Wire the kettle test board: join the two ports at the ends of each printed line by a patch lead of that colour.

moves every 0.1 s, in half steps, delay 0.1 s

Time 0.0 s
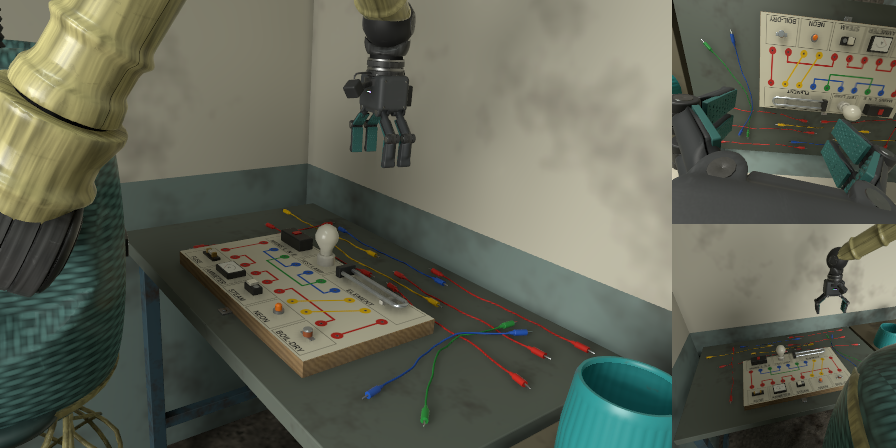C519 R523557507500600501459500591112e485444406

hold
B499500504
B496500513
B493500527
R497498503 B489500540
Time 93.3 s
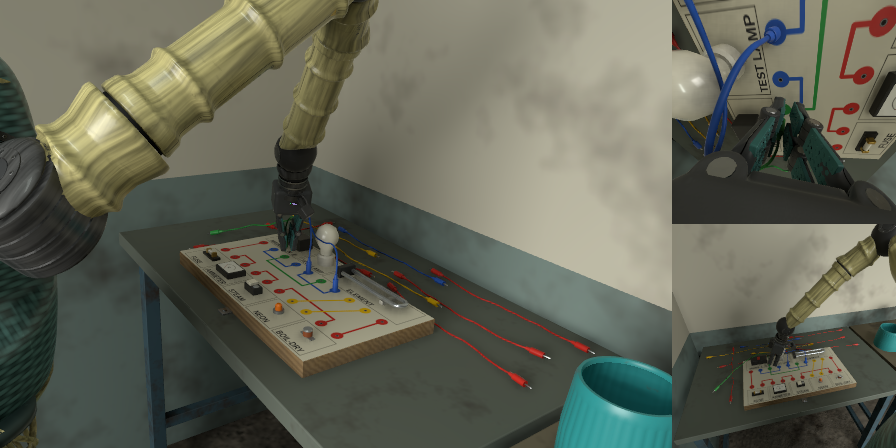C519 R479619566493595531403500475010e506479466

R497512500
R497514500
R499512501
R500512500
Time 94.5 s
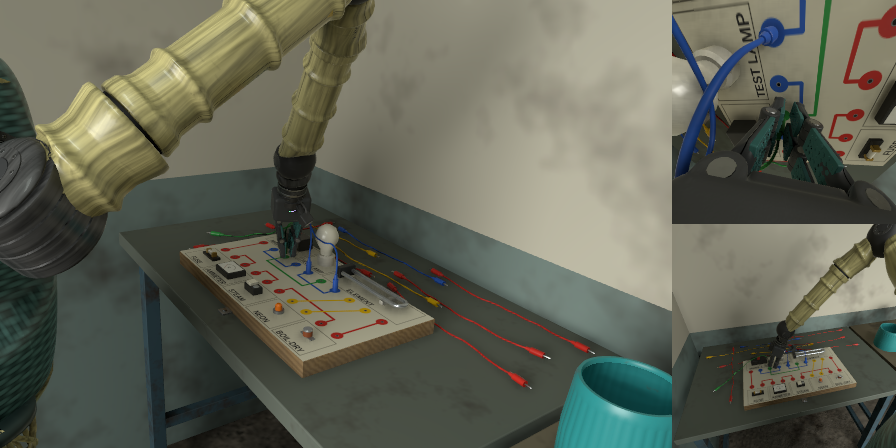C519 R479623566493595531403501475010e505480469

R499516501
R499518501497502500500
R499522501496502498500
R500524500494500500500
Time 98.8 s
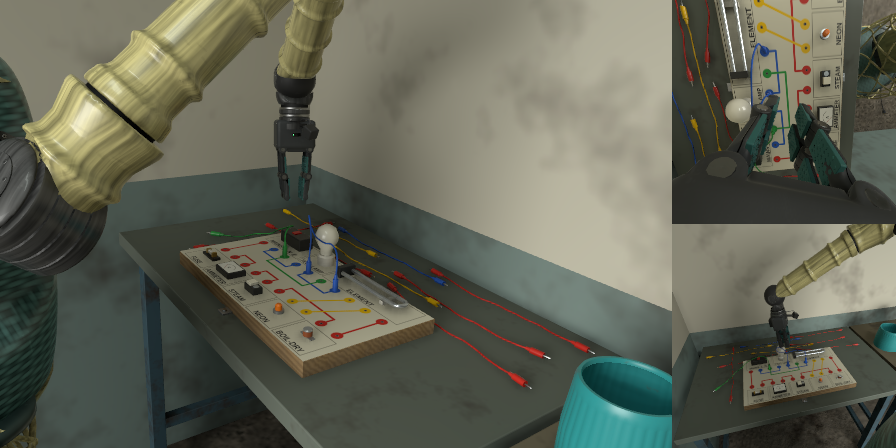C519 R484586549504599486403500477024e499465456

R503500495500500500500 B500500459
B500500469
hold
R494500505
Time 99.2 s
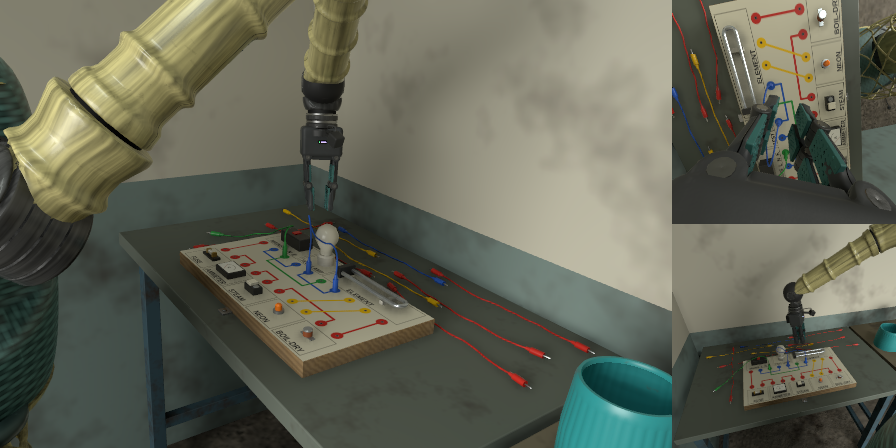C519 R498586534502599486401500488024e502465441

hold
hold
R501498499
hold
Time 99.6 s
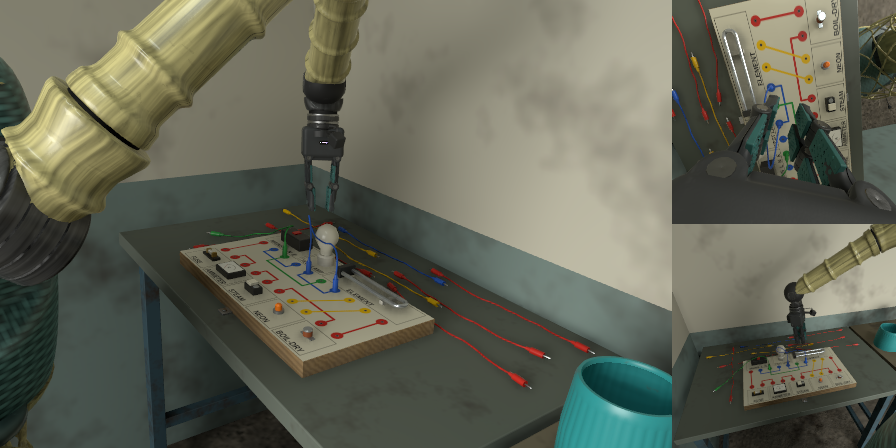C519 R498586534502599485401500488024e502465441

hold
R492496521500484497500
R483492544500464494500
R476490570500448492500
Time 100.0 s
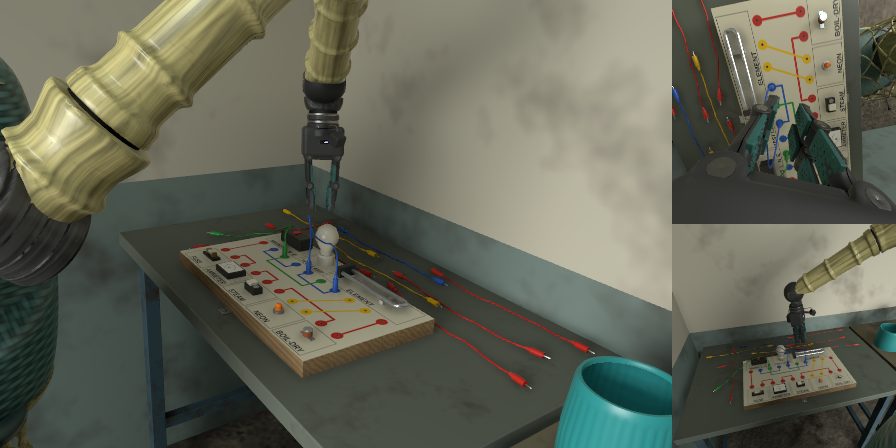C519 R497585536503599486401501484024e501465442

R471490582500436492504e484514557
R470494589501430489500e481518563
R469498592501428486506e475518565
R468500593499428484500
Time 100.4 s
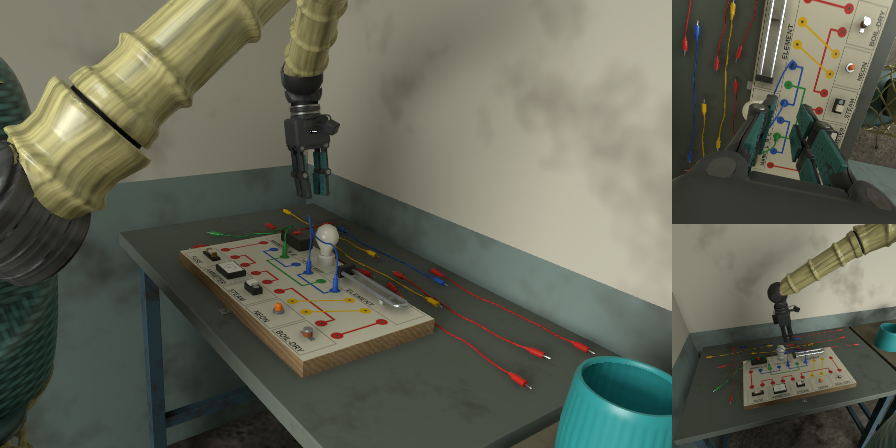C519 R492583552516598490418507443028e497468454

R466500594501428483505
R466504594502426482500
R468504596505426482504e478518547
R468504596509428484500e487522539
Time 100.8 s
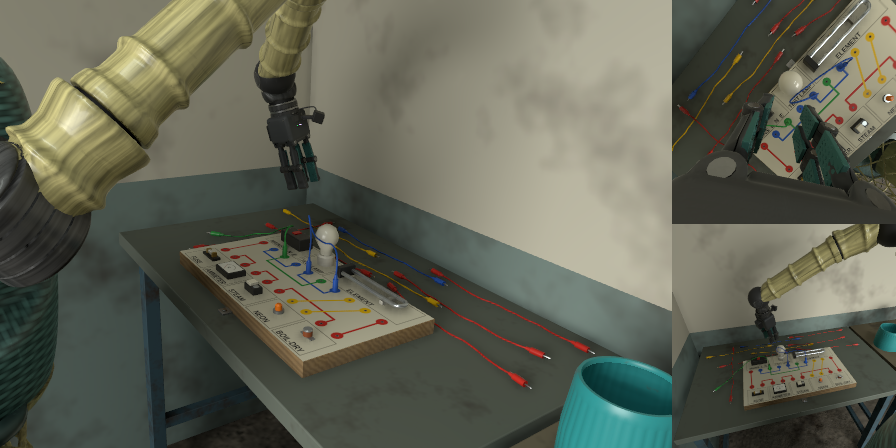C519 R485584572530595502460514409037e490471468

R468504596512428484504e491522532
R465506596514428485500e498524528
R466504597515426487505e507530523
R468504599518426490500e517536519
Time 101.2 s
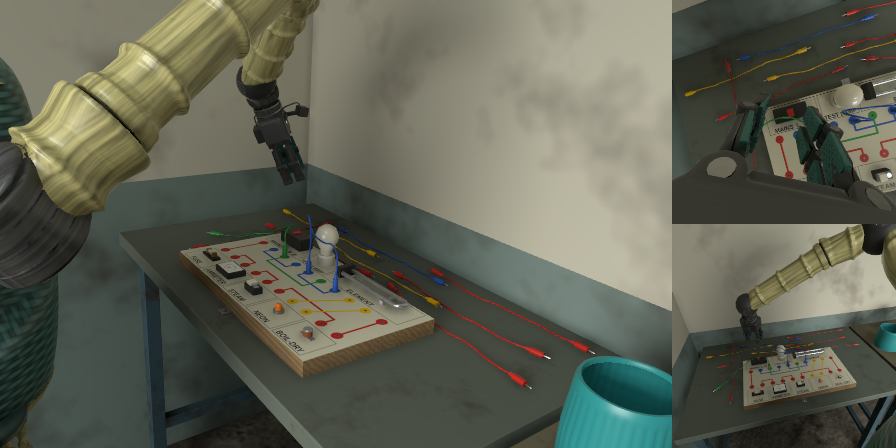C519 R478585593535590525514522403046e488477476

R466506597520426493504e527546518
R464508597522428494500e537558518
R464516597523430496503e543574521
R465536596527434494500e540586526
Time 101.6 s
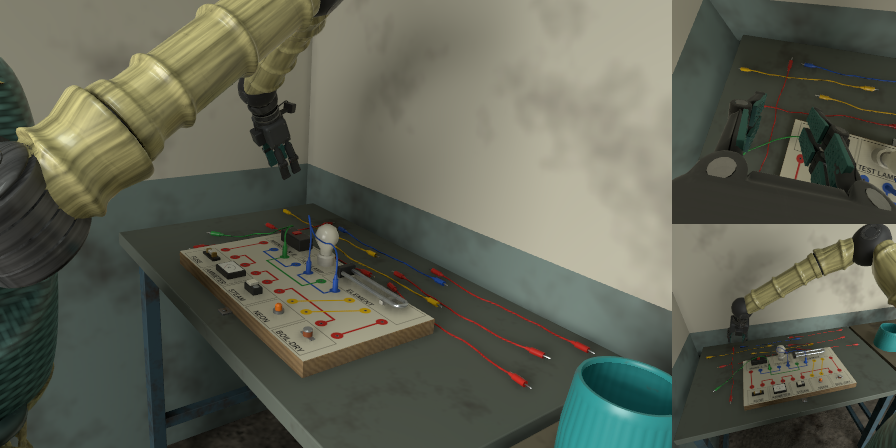C519 R471586614520584551562529428056e493487481

R470556589533440495500
R476568570533456495500
R482568549530470497500
R484568536528478499500
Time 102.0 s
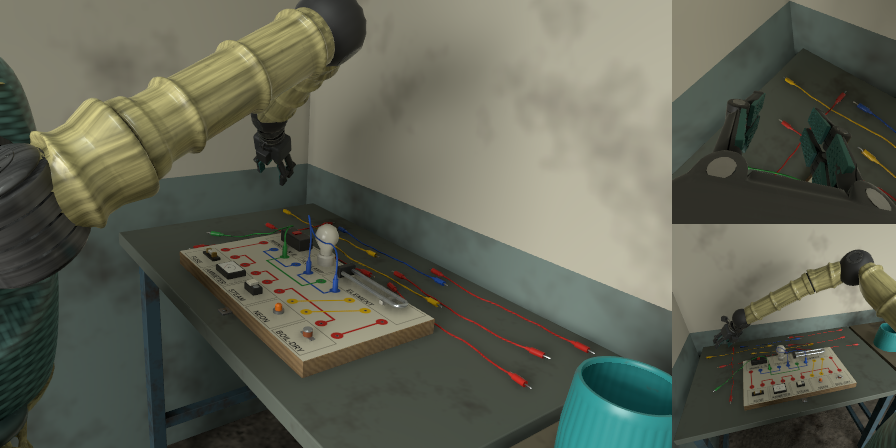C519 R464596633498571571587536466059e498504488

R487568530526484499500
R493570528526488499500
R494568524525490501500
R496562520523492501500
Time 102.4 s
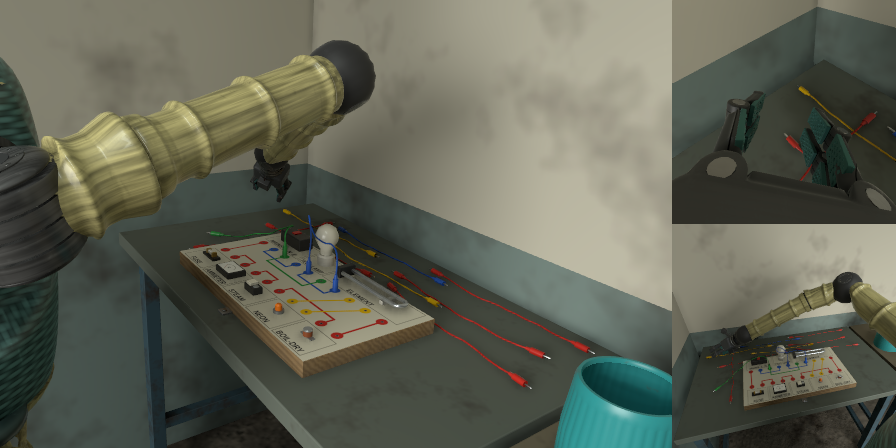C519 R461611640489557581591539485059e505526491

R495552518520494501500
R497534511514496501500
R500516503
hold
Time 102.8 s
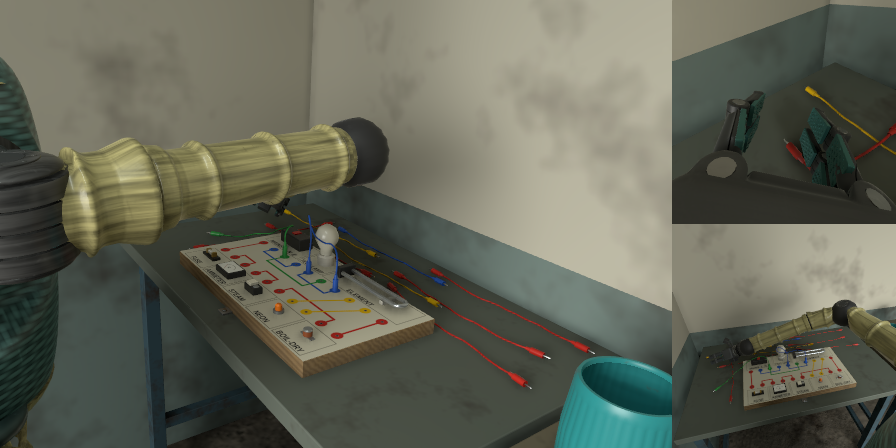C519 R460622644485546587591540494059e512553489

hold
hold
hold
hold
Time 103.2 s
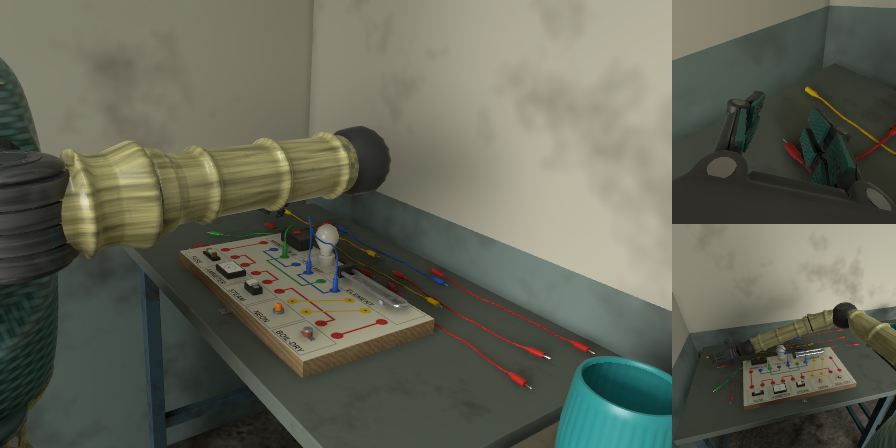C519 R460622644485545588591540495059e512555489

R500480500500500500510
R500458500500500500523
R500440500
R499434499500500500507e500444494
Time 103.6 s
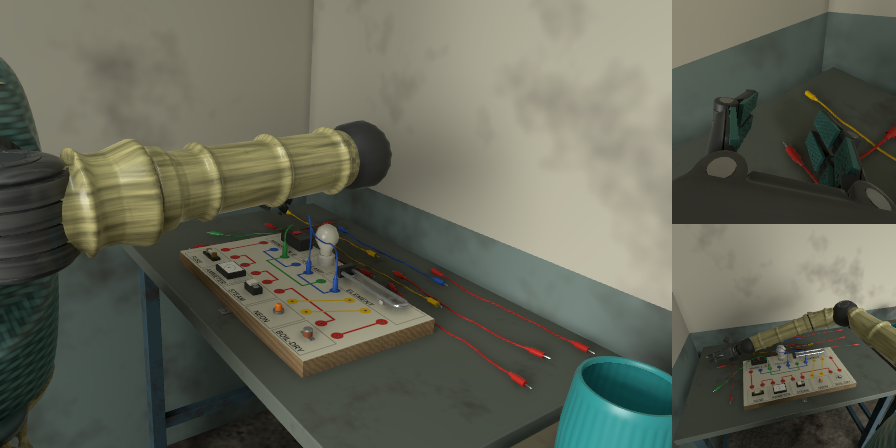C519 R460618644485545588591540495082e512551488

R500438500
R500452500
R499472501
hold
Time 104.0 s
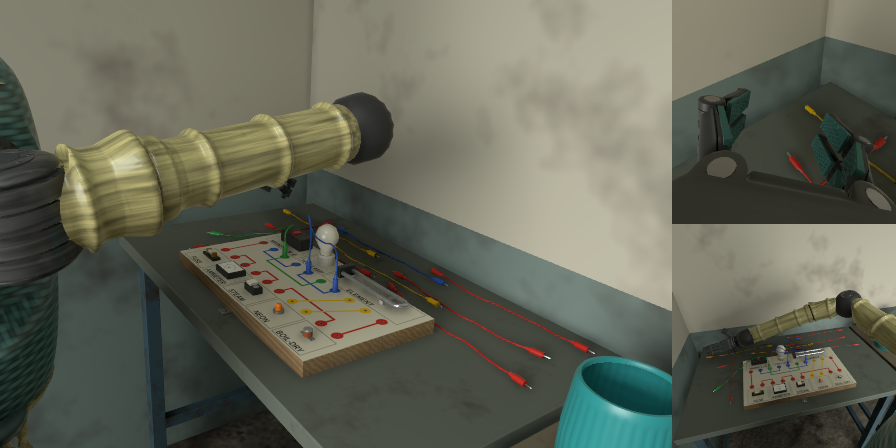C519 R460605644485545588591541495089e512540488

hold
hold
hold
R486506491500486492497
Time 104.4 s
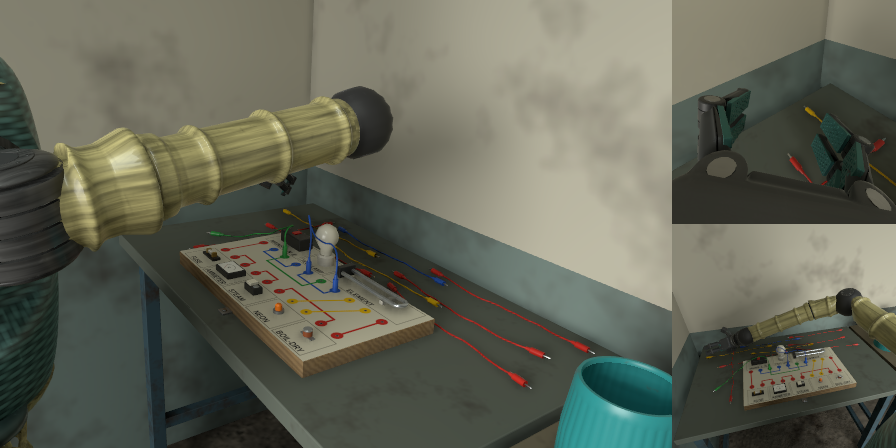C519 R460605644485545588591541495089e512539488

R471514480502468482493
R459518469506454473500
R451522463509446468495
R446526460512440465500
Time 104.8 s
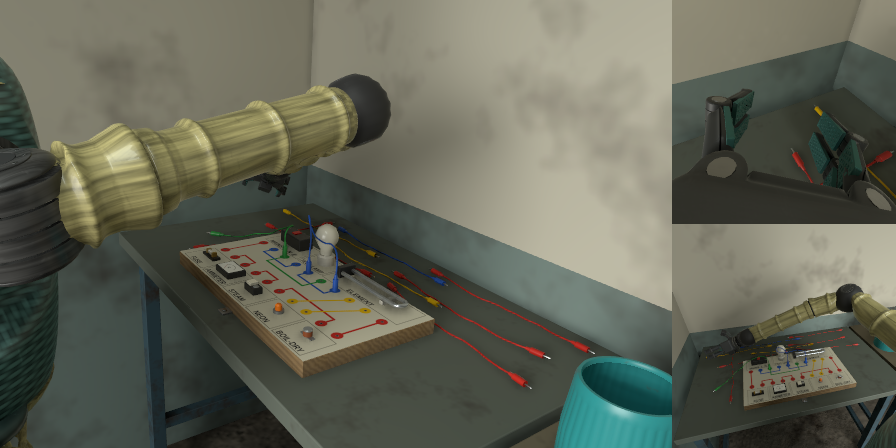C519 R455607640473546585595529514082e510533488

R444528459516436467496e474462516
R443528457520436469500e471468521
R441524459526434472495e469476522
R441526459528434475500e467488527
